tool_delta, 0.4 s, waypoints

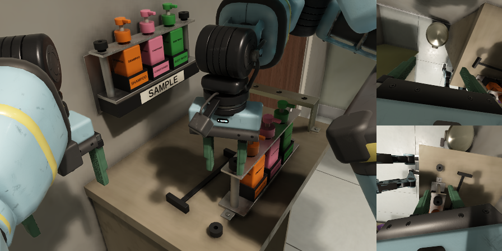R 45 360 431, 0 100 0, -96 0 29, 43. L -195 330 330, 0 100 0, 61 0 79, 110. Base. Camera 1309, -3 54 84, 100 6 0

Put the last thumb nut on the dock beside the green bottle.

R513504513500500587500 L500500500 B500500500
